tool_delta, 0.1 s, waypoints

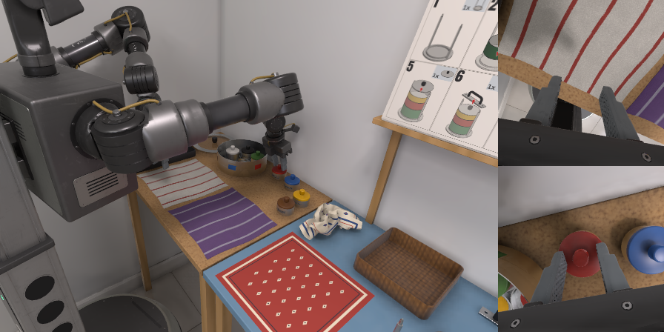R 147 562 1009, 23 96 18, 62 0 -79, 36. L -279 510 895, 5 100 7, 80 0 -60, 46. Base. Camera 1418, 2 49 87, 100 -5 0

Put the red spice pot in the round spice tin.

R500500499500500500500 L500499500 B500500500
